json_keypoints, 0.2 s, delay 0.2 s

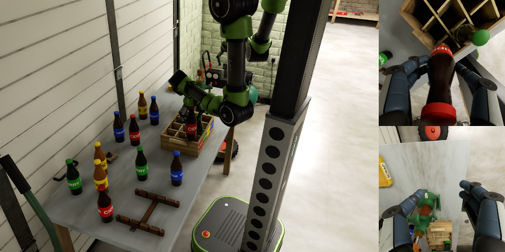R 447 -580 243, 0 0 -100, -97 -24 0, 68, tips 0 -43 145, 12 42 147, -12 42 147. L 308 75 212, 1 2 -100, -57 -82 -2, 46, tips 0 32 145, 12 -31 146, -12 -32 146. Base. Camera -341 1167 1040, 43 -71 -56, -85 -53 2
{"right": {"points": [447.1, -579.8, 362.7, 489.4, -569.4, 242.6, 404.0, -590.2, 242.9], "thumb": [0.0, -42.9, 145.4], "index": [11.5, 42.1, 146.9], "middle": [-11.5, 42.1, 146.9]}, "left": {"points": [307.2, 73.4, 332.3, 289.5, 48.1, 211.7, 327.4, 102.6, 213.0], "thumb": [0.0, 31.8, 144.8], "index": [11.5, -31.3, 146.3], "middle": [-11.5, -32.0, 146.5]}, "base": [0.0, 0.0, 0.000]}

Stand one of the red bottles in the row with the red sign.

{"right": {"points": [446.8, -579.7, 362.9, 489.3, -569.5, 242.8, 403.8, -590.2, 243.0], "thumb": [0.0, -43.2, 145.4], "index": [11.5, 42.5, 146.9], "middle": [-11.5, 42.5, 146.9]}, "left": {"points": [300.1, 56.6, 331.4, 286.3, 36.1, 211.1, 316.4, 78.1, 211.6], "thumb": [0.0, 5.8, 136.2], "index": [11.5, -10.1, 140.7], "middle": [-11.5, -10.6, 140.9]}, "base": [0.1, 0.1, 0.000]}
